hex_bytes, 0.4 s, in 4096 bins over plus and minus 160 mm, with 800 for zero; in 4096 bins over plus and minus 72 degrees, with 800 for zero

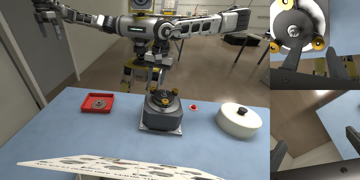R -466 166 750, 0 100 0, 90 0 -44, 110. L 100 285 484, -1 100 0, -89 -1 45, 44. Base. Camera 498, 1 57 82, 100 -2 0

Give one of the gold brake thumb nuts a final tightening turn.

80080080080080080000090F6E87D97FA80D3BC99B800800800
